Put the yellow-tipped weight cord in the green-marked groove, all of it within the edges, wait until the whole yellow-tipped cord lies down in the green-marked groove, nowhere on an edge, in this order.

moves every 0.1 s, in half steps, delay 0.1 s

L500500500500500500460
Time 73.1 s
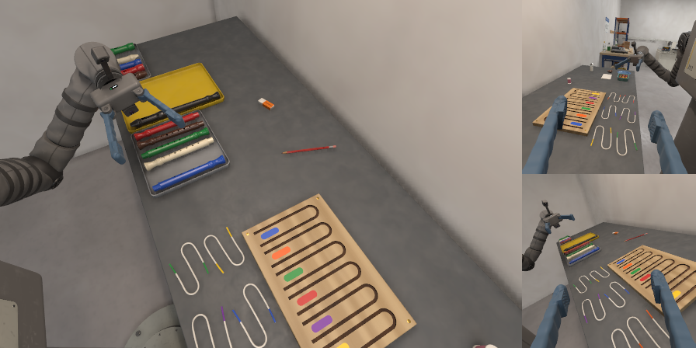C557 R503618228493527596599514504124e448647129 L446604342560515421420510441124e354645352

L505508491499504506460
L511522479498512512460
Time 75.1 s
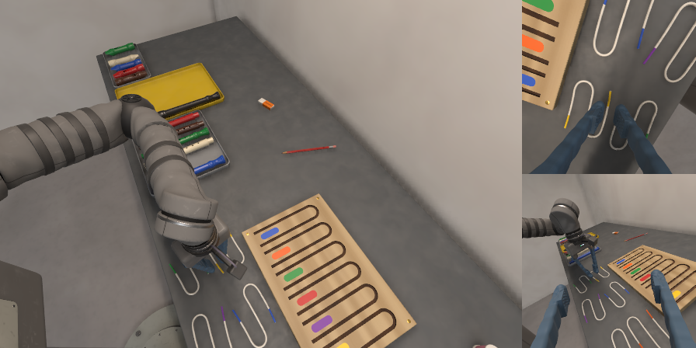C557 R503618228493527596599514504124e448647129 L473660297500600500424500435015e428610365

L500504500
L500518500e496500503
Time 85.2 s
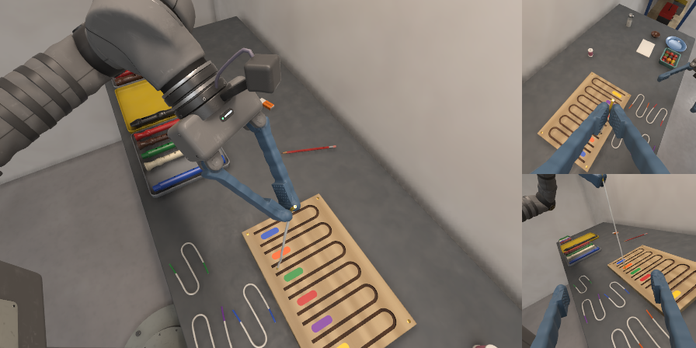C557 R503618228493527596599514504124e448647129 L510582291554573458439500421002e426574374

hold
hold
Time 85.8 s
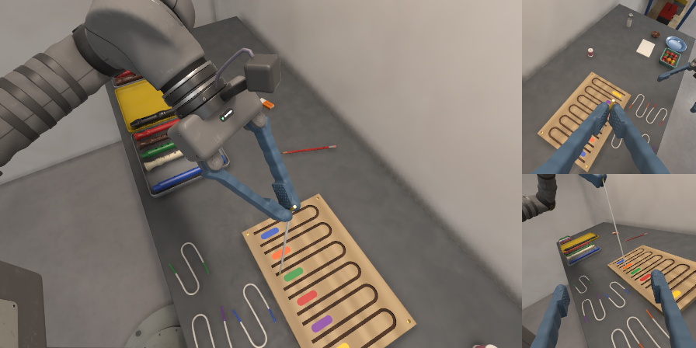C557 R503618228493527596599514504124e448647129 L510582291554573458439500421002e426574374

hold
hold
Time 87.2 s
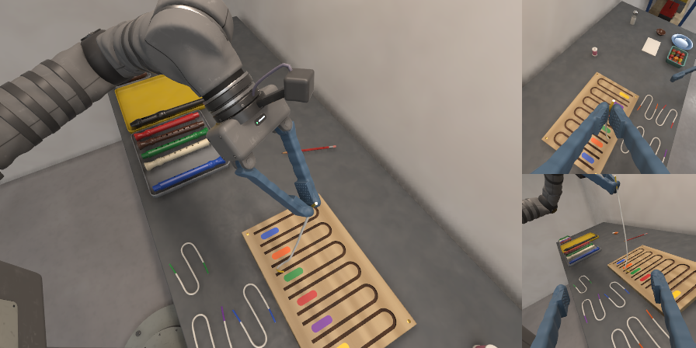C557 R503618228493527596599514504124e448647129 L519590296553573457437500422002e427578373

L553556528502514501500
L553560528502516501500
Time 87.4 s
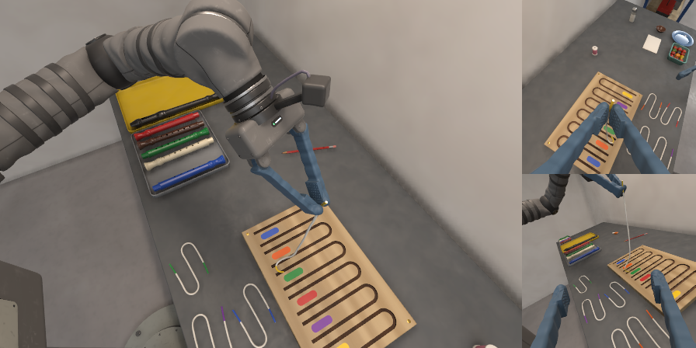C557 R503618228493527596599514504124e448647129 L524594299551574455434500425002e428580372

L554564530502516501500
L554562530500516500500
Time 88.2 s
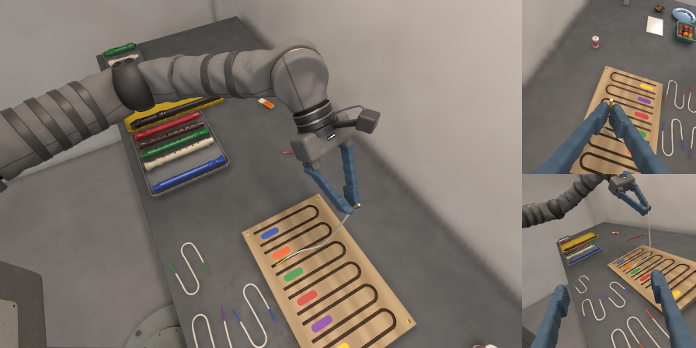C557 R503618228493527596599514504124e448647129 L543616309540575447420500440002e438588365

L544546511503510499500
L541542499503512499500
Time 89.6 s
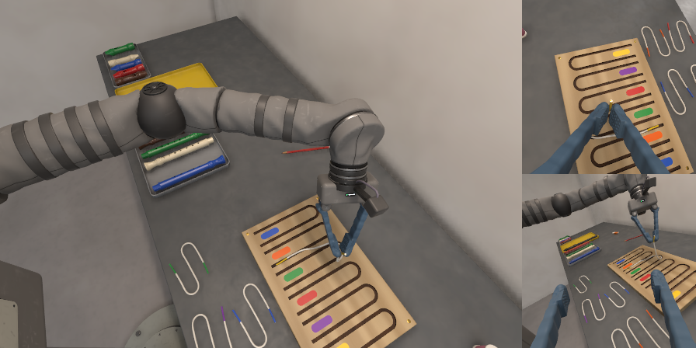C557 R503618228493527596599514504124e448647129 L540641296501586450400501500002e456586344

L463536485531566496500
L465536484533566492500
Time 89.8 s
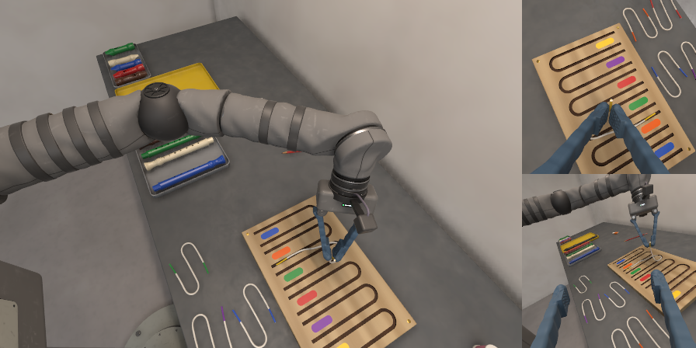C557 R503618228493527596599514504124e448647129 L536644294492591458402501519002e459584341

L466540483531566487500
L467548481530566486500e508496484
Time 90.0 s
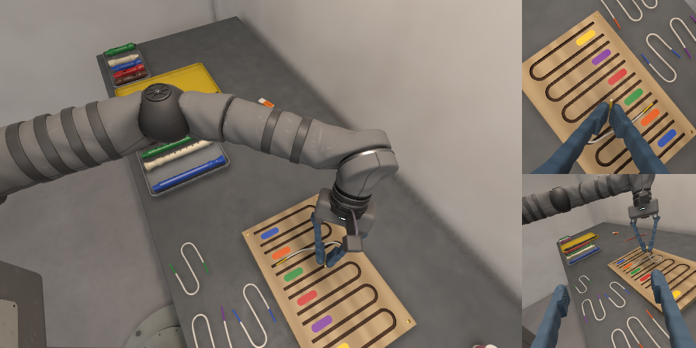C557 R503618228493527596599514504124e448647129 L533647293488594469408501539002e461582338

L468554483527566482500
L468560483525566482500
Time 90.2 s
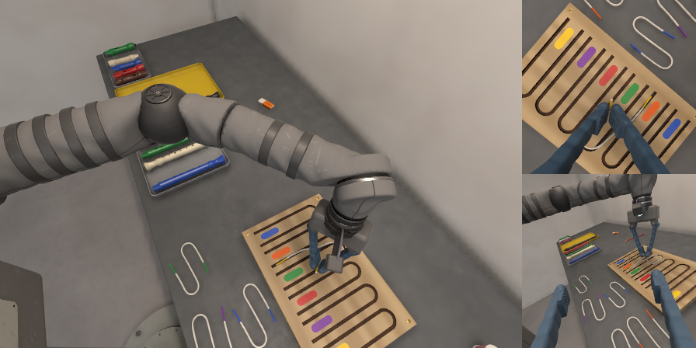C557 R503618228493527596599514504124e448647129 L530652291487597481418501557002e461581336

L470558484523566478500
L472552484519564476500
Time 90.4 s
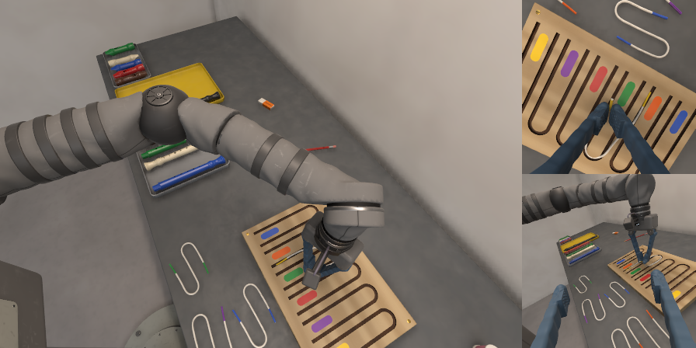C557 R503618228493527596599514504124e448647129 L527657290490599491431500572002e461581336

L472538485513548480500
L473526486506528488500
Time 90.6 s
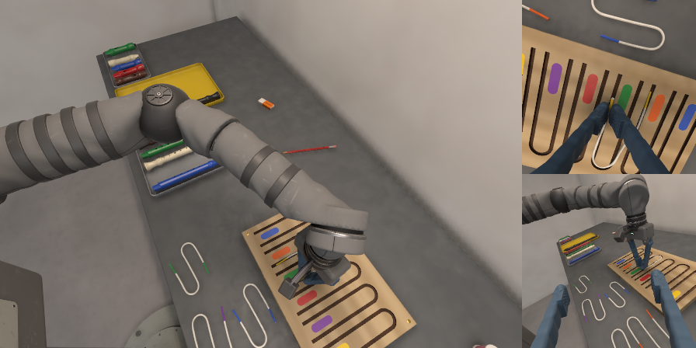C557 R503618228493527596599514504124e448647129 L525662289497600498446500584002e461582338

L482512491503512495500
L491506495
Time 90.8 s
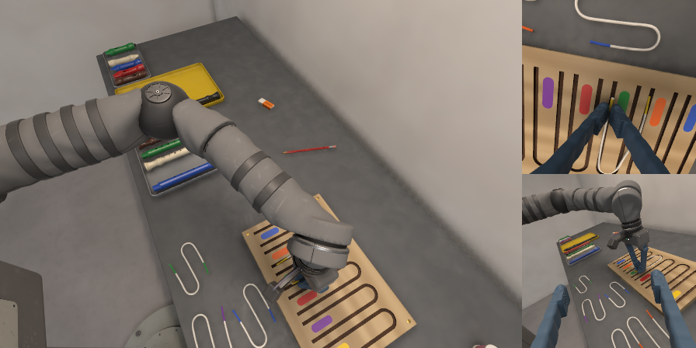C557 R503618228493527596599514504124e448647129 L523664288500600500453500588002e459582340

L496502498499502502500
hold
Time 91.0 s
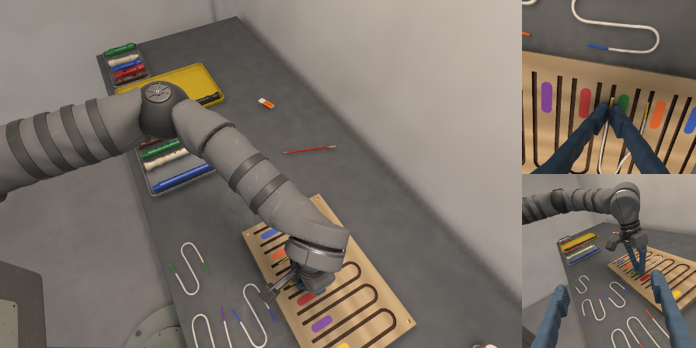C557 R503618228493527596599514504124e448647129 L522664287501600500454500589002e459582340

L500500500
hold
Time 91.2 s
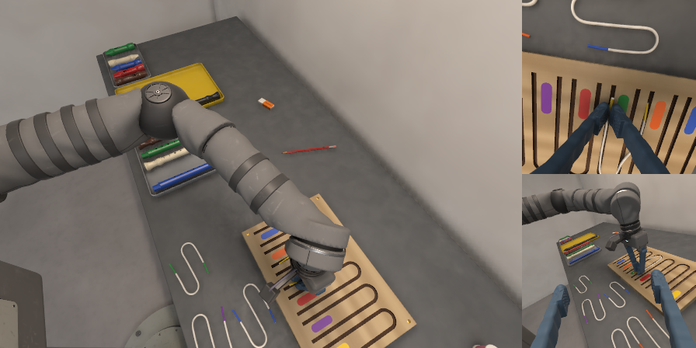C557 R503618228493527596599514504124e448647129 L522664287500600500454500589002e459582340

L502498501500498500500
L512494506499492502500
L523486512496482507500
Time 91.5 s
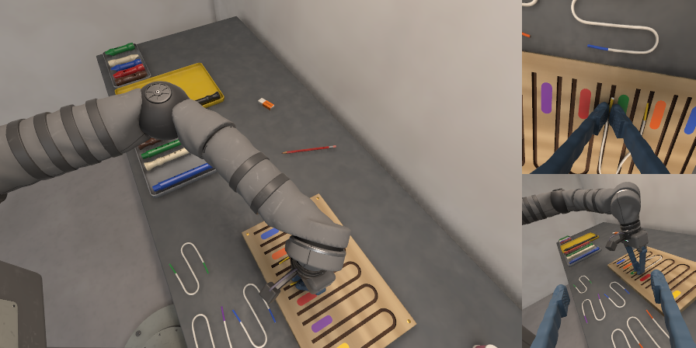C557 R503618228493527596599514504124e448647129 L522664287500600499454500589002e459582340

L530468516490462515500
L534452517484442523500
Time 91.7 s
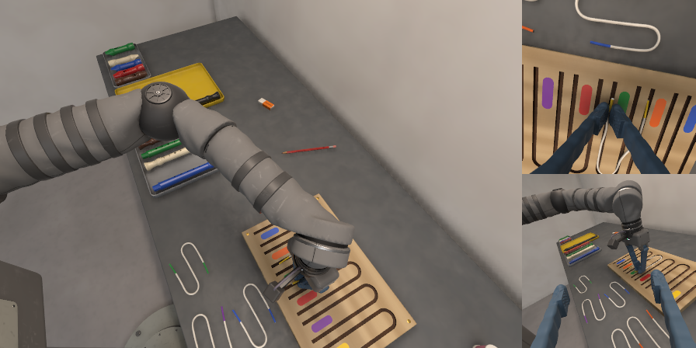C557 R503618228493527596599514504124e448647129 L524663288498600499450500587002e460582339

L536438518475428526500
L537432519472424524500
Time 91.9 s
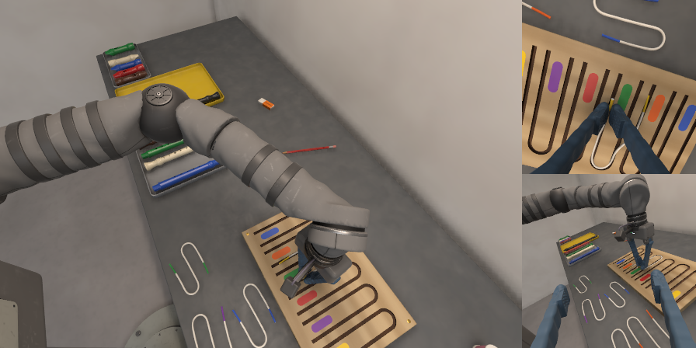C557 R503618228493527596599514504124e448647129 L526659290493600494437500578002e461581337

L539436520468422522500
L541442521466422518500
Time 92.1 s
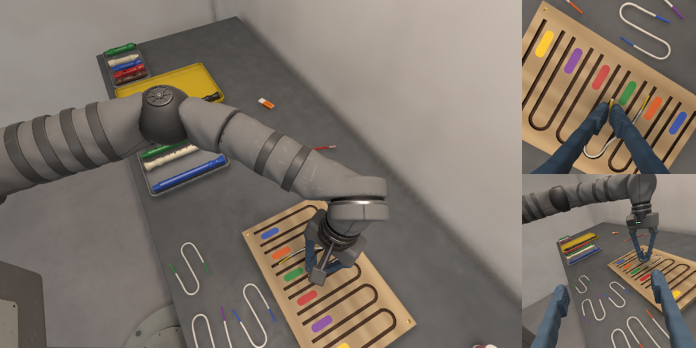C557 R503618228493527596599514504124e448647129 L530653291488598483421500561002e462581335

L543450522464422513500e484524526
L543452525464422508500e473532543
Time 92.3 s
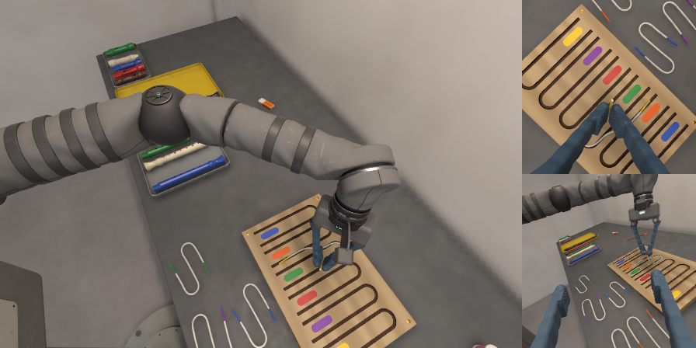C557 R503618228493527596599514504124e448647129 L533648293487595470408500540002e462581336

L544452523464424504500
L546450524466426500500
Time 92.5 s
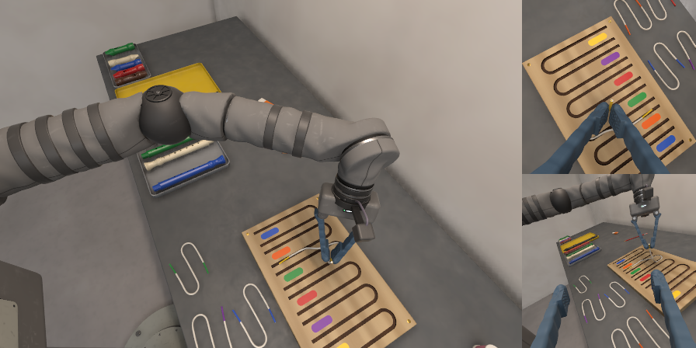C557 R503618228493527596599514504124e448647129 L537644295493590458402500517002e460583339

L548450525472434497500
L548448529479442496500
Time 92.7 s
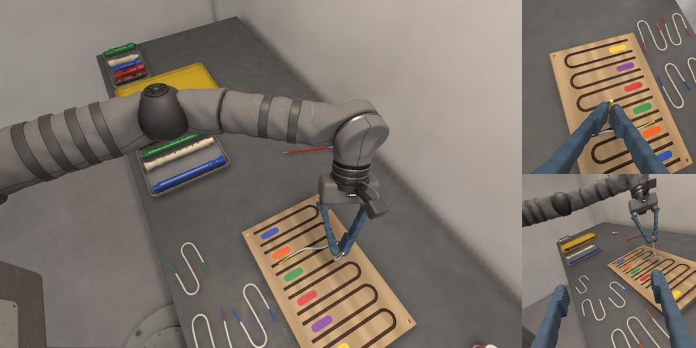C557 R503618228493527596599514504124e448647129 L541639297502586448400500495002e457586343

L542450533485448494500
L531448536486452493500
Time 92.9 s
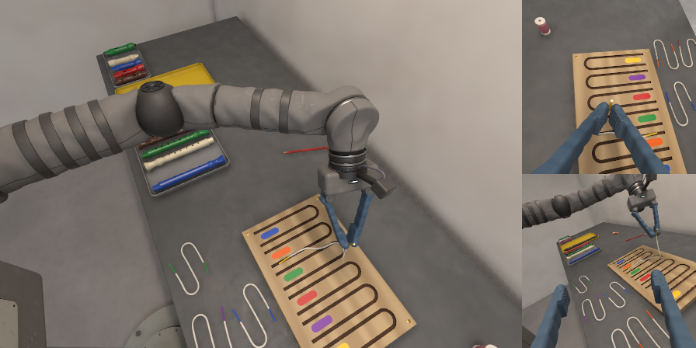C557 R503618228493527596599514504124e448647129 L545635299513582444403500476002e454588347

L514450539488454494500
L500450536488458494500
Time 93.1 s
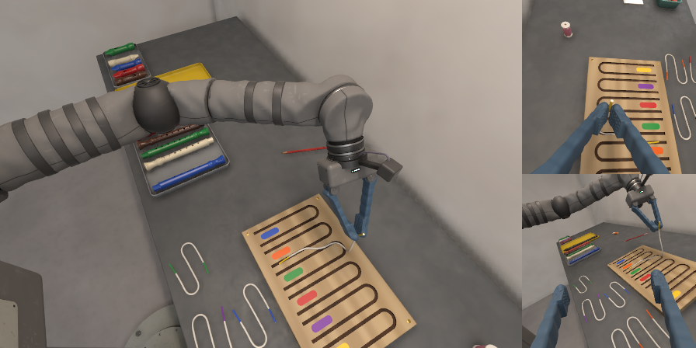C557 R503618228493527596599514504124e448647129 L548630302523579444407500462002e451588351

L484450530491468495500
L471448521495478497500
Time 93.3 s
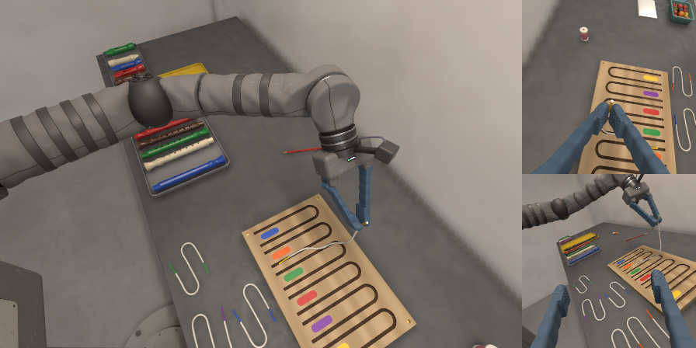C557 R503618228493527596599514504124e448647129 L549626306532577445413500450002e447590356

L459446510498484499500
L450444501498486499500
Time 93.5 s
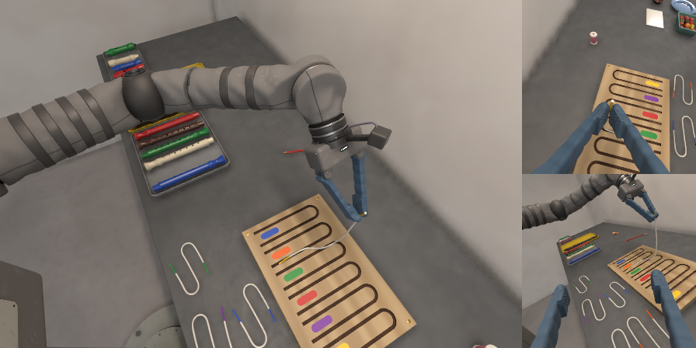C557 R503618228493527596599514504124e448647129 L547622308538575446418500443002e442590361

L442440495498484499500
L438436488497482501500
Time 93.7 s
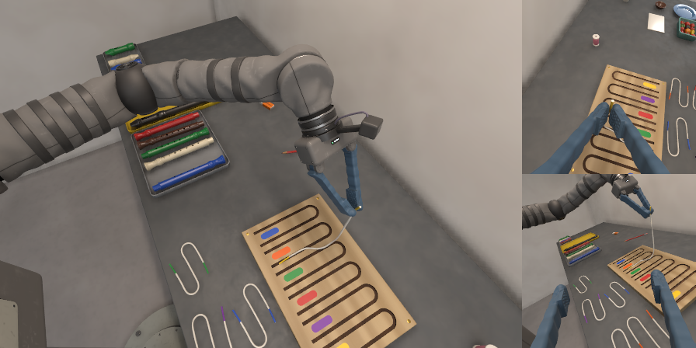C557 R503618228493526596599514504124e448647129 L543617308541575448421501439002e438589364

L436432485497482501500
L435430482498482499500
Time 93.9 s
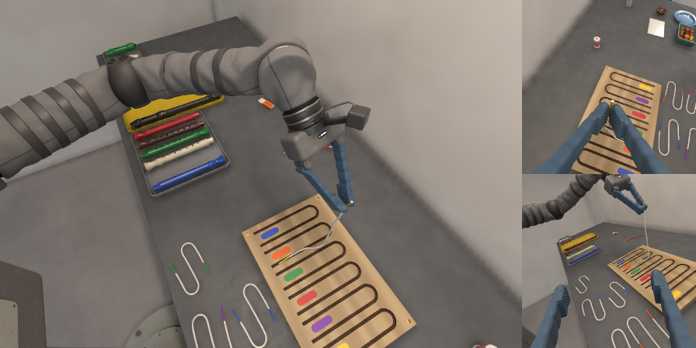C557 R503618228493527596599514504124e448647129 L537611308544574450424501435002e434587368

L433430481498482499500
L436428480498482499500
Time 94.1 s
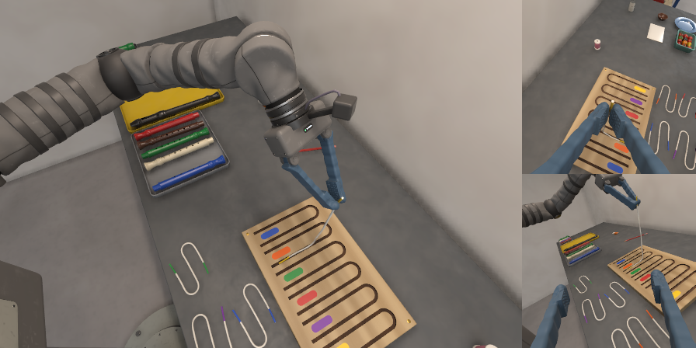C557 R503618228493526596599514504124e448647129 L532605306547574452428500430002e430585371

L439430478497482501500
L443436480498484499500
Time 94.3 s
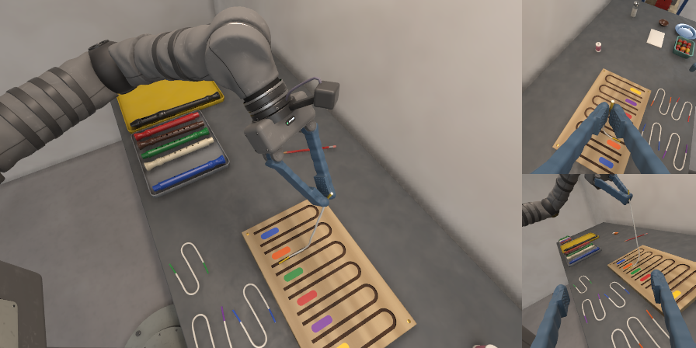C557 R503618228493526596599514504124e448647129 L526599304550574455432501426002e426583373

L448446478498488499500
L454460481500492500500
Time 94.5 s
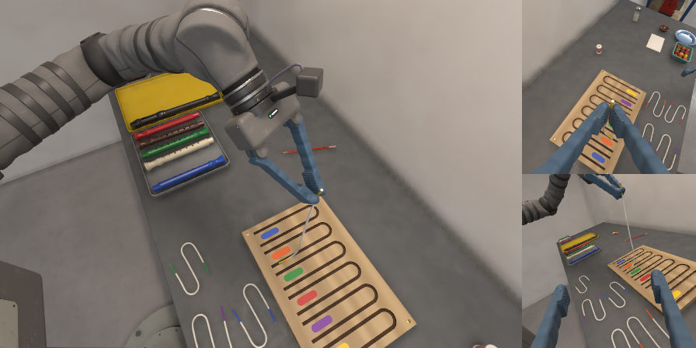C557 R503618228493527596599514504124e448647129 L521593303553573457437500423002e424580375

L463472481
L468480483e496494503
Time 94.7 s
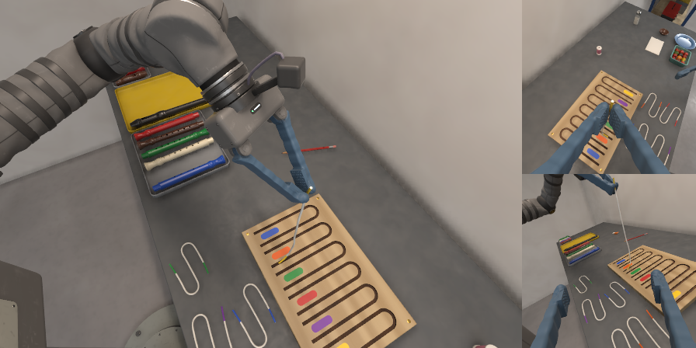C557 R503618228493527596599514504124e448647129 L516589301554573459439500421002e423577376

L475482487
L480482490
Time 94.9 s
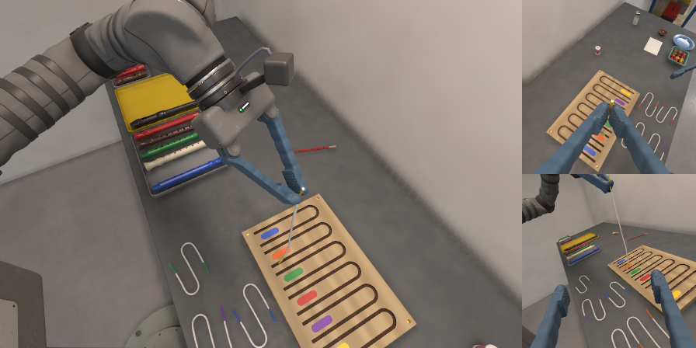C557 R503618228493527596599514504124e448647129 L513587299555573459440500420002e422576376

L486482493
L490484493
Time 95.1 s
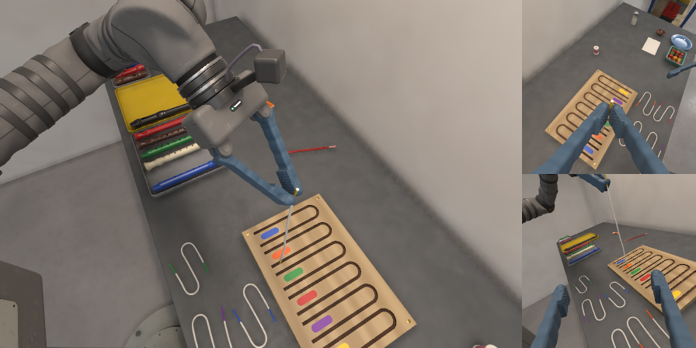C557 R503618228493527596599514504124e448647129 L512585298554573459439500420002e422576376

L493490492
L497494487
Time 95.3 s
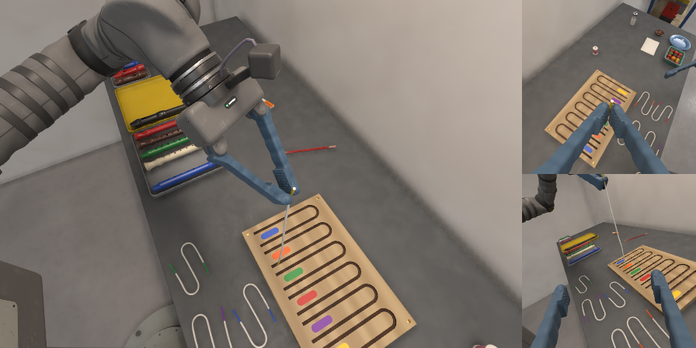C557 R503618228493527596599514504124e448647129 L510584298554573459439500420002e422575376

L498498486
L500500487
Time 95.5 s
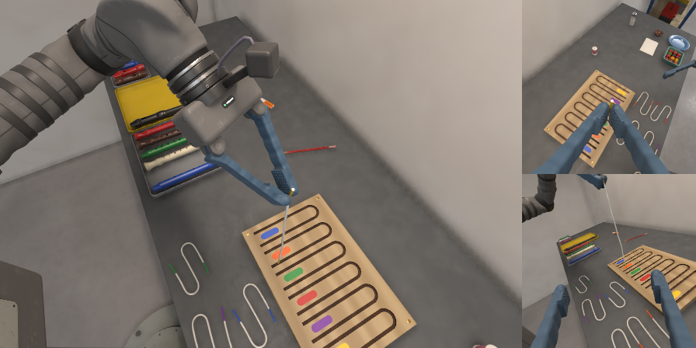C557 R503618228493527596599514504124e448647129 L510583297554573459439500420002e422575376

L500500487
L500500487
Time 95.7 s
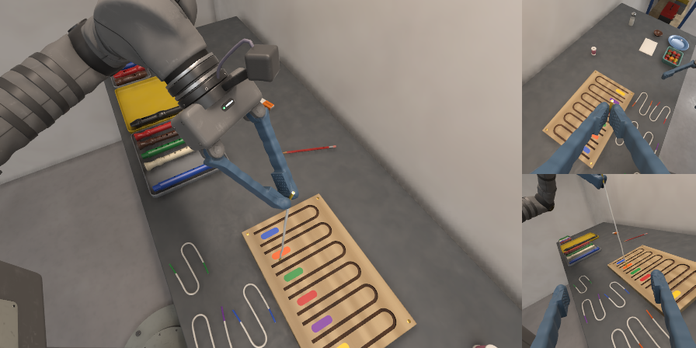C557 R503618228493527596599514504124e448647129 L510583296554573459439500421002e423574375

L500500487
L500500487
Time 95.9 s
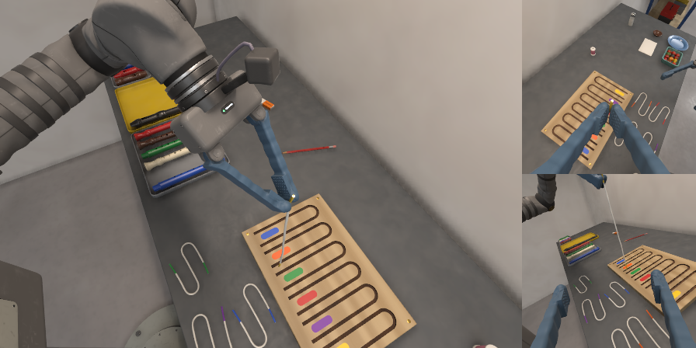C557 R503618228493527596599514504124e448647129 L510583294554573459439500420002e424574375

L500500487
L502500488
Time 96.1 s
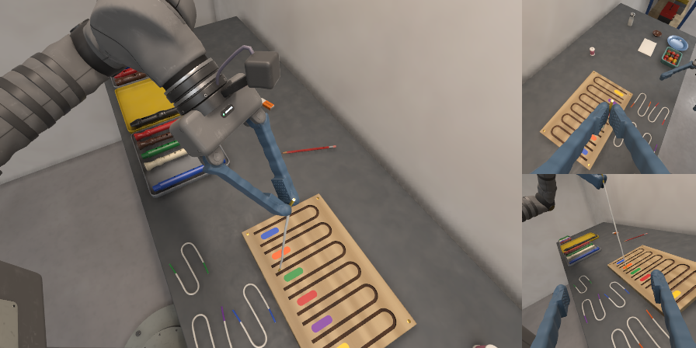C557 R503618228493527596599514504124e448647129 L510583293554573459439500421002e425574375

L500500491
hold
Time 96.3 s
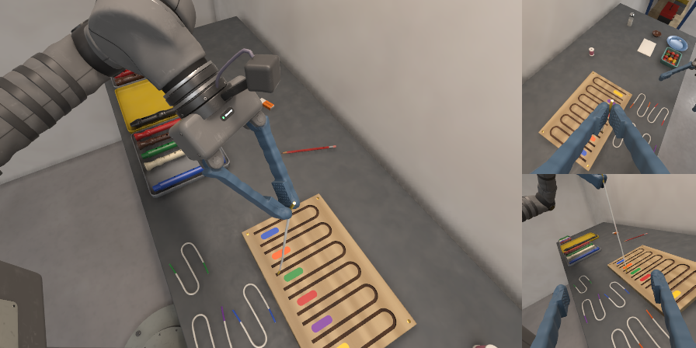C557 R503618228493527596599514504124e448647129 L510583292554573459439500420002e425574374

hold
hold
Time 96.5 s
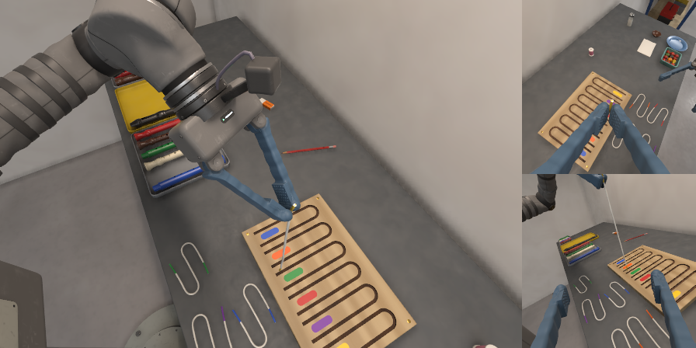C557 R503618228493527596599514504124e448647129 L510583292554573459439500420002e426574374

hold
hold
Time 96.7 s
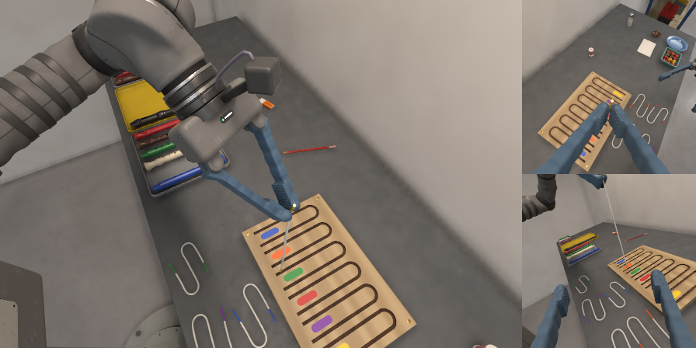C557 R503618228493527596599514504124e448647129 L510583292554573459439500420002e426574374

hold
hold
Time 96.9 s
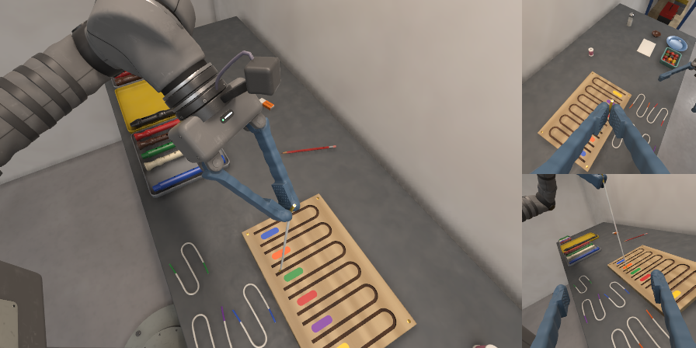C557 R503618228493527596599514504124e448647129 L510583292554573459439500420002e426574374

hold
L500506500
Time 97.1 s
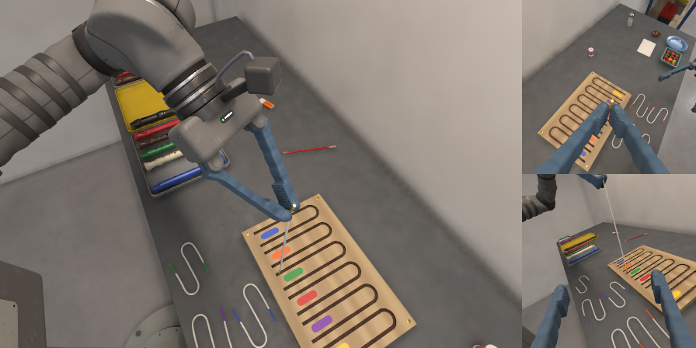C557 R503618228493527596599514504124e448647129 L510583292554573459439500421002e426574374

L500514500
L499518502
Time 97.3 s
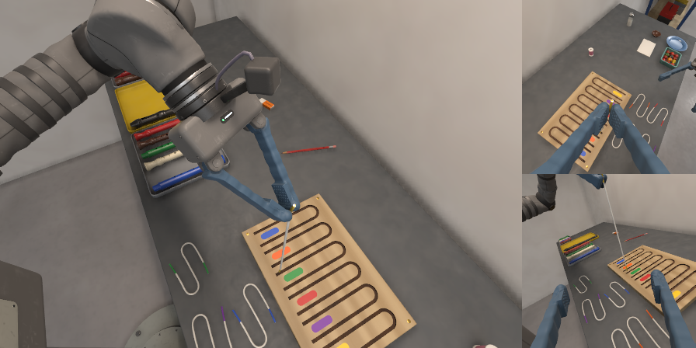C557 R503618228493527596599514504124e448647129 L510583291554573459439500421002e426574374

L499516502
L499512502
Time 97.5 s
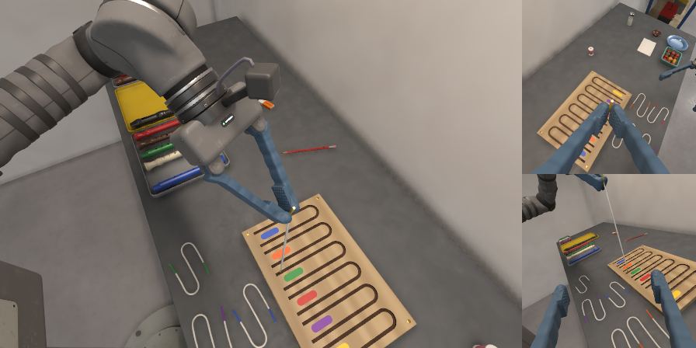C557 R503618228493527596599514504124e448647129 L510585292554573459439500421002e425575374

hold
hold
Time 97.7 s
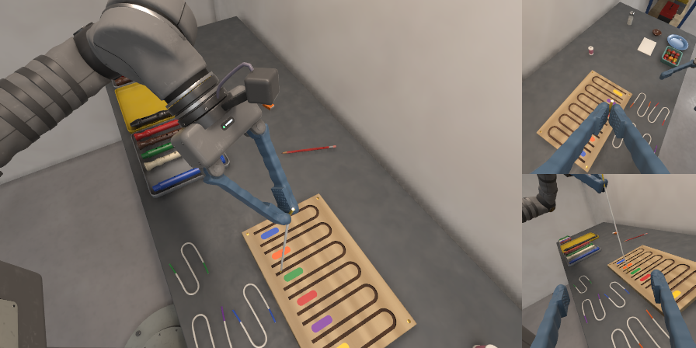C557 R503618228493527596599514504124e448647129 L510586292554573459439500421002e425576374

hold
hold
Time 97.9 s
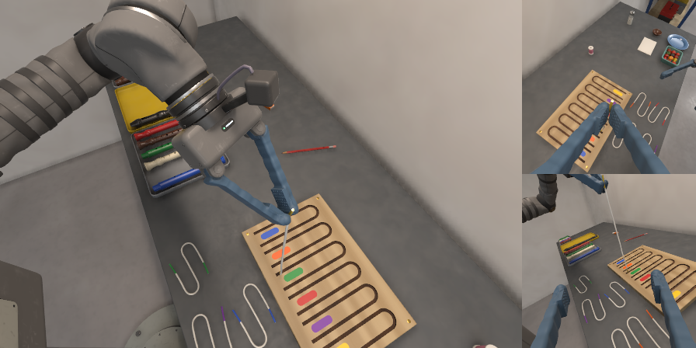C557 R503618228493527596599514504124e448647129 L510586292554573459439500421002e425576374

hold
hold
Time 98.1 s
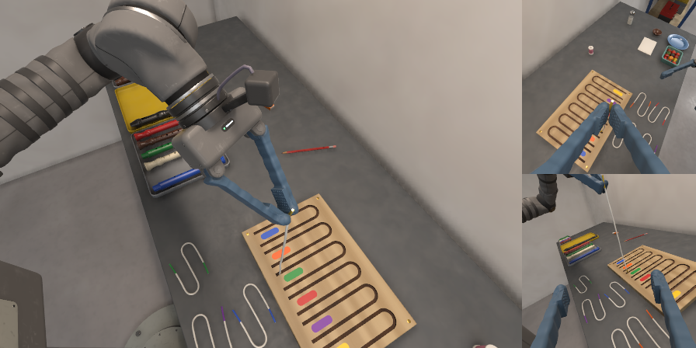C557 R503618228493527596599514504124e448647129 L510586292554573459439500421002e425576374

hold
hold
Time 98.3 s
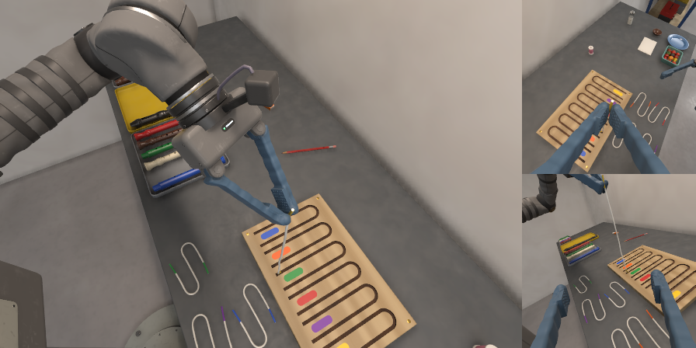C557 R503618228493527596599514504124e448647129 L510586292554573459439500421002e425576374

hold
hold
